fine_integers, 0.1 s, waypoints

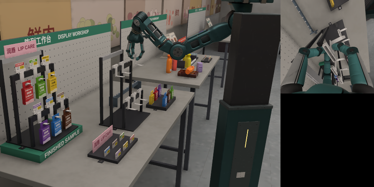R 300 508 352, 8 7 -99, -100 -5 -8, 12, tips 0 -10 148, 20 12 153, -8 5 148. Base. Camera -1390 772 700, 93 -17 -32, -17 -98 3
30015,50779,35185,-21993,20932,-109,1231,0,-1032,14805,2048,1182,15294,-813,469,14773,0,0,0

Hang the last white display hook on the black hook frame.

28711,53928,35209,-21673,22055,220,0,0,-682,14655,147,82,14294,-113,19,14373,14,0,-5
